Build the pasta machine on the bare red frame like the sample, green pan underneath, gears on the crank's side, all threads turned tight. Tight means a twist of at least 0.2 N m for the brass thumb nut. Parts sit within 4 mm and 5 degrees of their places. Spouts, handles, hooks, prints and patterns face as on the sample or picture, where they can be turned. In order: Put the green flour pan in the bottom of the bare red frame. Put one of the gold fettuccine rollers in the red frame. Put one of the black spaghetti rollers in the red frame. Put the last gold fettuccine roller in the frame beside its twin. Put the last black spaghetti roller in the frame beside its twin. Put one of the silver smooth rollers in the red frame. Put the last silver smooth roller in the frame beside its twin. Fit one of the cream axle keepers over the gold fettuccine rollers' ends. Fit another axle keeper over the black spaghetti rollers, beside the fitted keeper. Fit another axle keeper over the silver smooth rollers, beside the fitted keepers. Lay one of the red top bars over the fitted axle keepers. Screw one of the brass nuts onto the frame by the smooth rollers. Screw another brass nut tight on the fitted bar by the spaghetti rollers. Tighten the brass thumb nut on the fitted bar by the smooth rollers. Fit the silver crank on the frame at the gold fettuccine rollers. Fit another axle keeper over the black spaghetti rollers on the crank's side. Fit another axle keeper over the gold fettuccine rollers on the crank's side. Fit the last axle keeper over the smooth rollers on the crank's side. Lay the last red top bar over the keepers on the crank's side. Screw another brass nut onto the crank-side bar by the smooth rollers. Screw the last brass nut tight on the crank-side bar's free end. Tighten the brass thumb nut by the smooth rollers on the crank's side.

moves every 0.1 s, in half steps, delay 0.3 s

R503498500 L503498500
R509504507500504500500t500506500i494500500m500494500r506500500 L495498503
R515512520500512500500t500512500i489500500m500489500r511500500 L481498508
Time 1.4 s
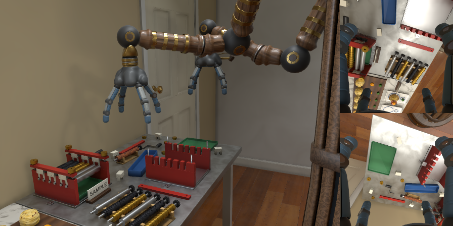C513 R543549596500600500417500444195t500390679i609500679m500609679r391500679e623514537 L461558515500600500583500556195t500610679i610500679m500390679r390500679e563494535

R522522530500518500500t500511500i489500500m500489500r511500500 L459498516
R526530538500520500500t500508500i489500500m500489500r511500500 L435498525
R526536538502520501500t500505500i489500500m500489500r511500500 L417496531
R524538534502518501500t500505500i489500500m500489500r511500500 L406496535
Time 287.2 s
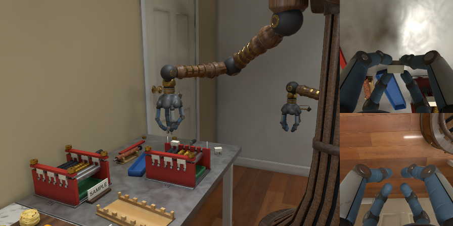C513 R699642720501600500404501473031t500475678i526500679m500526678r474500679e762581637 L497599601499600501597500524033t500526678i526501678m499473678r473500678e585529656

L538478397498496499500
L538478397498496499500
L535476400498496499500e449492475
L531478409498496499500e440470483
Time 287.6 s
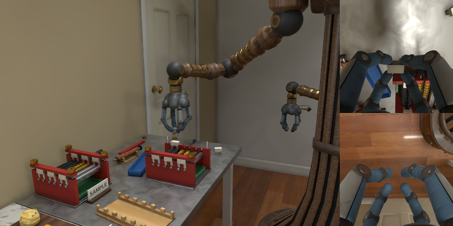C513 R699642720501600500404501473031t500475678i526500679m500526678r474500679e762581637 L505594579499600501596500527033t500526678i526500678m499473678r473500678e578532652

L528484423498496499500r506503497e449482480
L522502443
L514518463500498500500
L506528482
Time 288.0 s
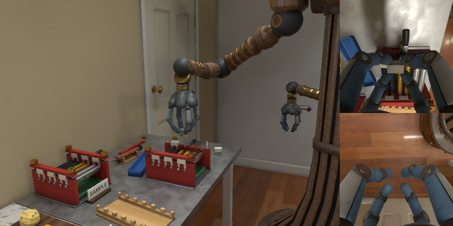C513 R699642720501600501404501473031t500475678i526500679m500526678r474500679e762581637 L512589559500600501596500530033t500526678i526500678m499473678r473500678e567529646

L503530492
L501518498
hold
hold
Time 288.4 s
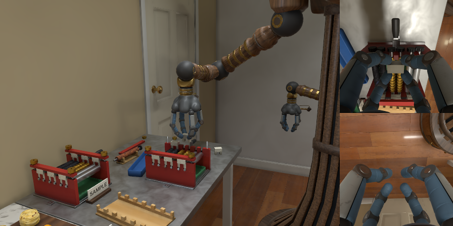C513 R699642720501600501404501473031t500475678i526500679m500526678r474500679e762581637 L514595554500600501595500530033t500526678i527500678m499473678r473500678e566533643

hold
hold
hold
L503498500
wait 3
L500512500498498499500
L500524500498498496500
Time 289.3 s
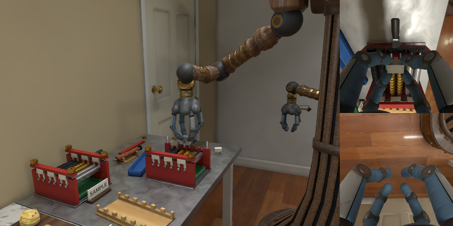C513 R699642720501600501404501473031t500475678i526500679m500526678r474500679e762581637 L514596554500600501595500530033t500526678i527500678m499473678r473500678e566533643

L501528498
L500528497
L501522498
L501514498
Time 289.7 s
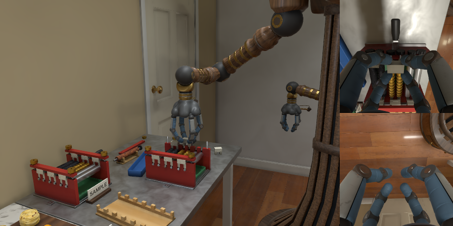C513 R699642720501600501404501473031t500475678i526500679m500526678r474500679e762581637 L514600555502600500595499531033t500526678i527500678m499473678r473500678e567535643

L501506498
hold
Li496497499m503504499r505502498
hold
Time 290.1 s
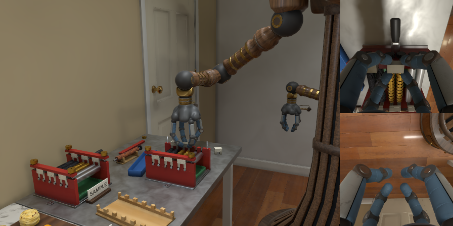C513 R699642720501600501404501473031t500475678i526500679m500526678r474500679e762581637 L514604554502600500595499531033t500526678i527500678m499473678r473500678e568536642

Li497498499m502503499r504501499
Lt500499499i499499499m500501499r501501499
Lt500501500i500500499m500500499r499500500
Lt500502500i501500500m500499500
